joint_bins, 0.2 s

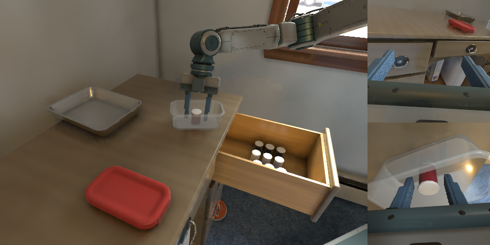R joints -1 60 94 77 -78 -53, 491 -531 796, 20 29 -93, -82 57 0, 48. L joints 36 12 46 97 -78 89, 745 184 803, 34 -94 -7, -93 -35 11, 110. Torso joints 701. Camera 721 -43 1155, -29 -76 -58, -94 35 2

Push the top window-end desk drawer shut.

128 131 129 130 128 129 112 128 128 128 128 128 128 255 128
